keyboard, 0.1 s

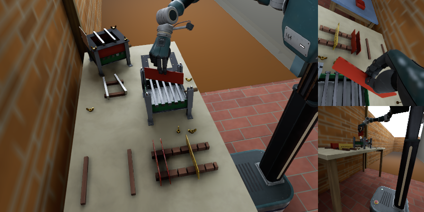R -3 551 812, -2 100 -9, -31 -9 -95, 0, tips 15 42 124, 23 53 125, 7 53 125, -10 43 56, -22 42 51. Base. Camera 1594, -3 68 73, 100 4 0

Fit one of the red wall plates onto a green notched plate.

> a2 w19 q4
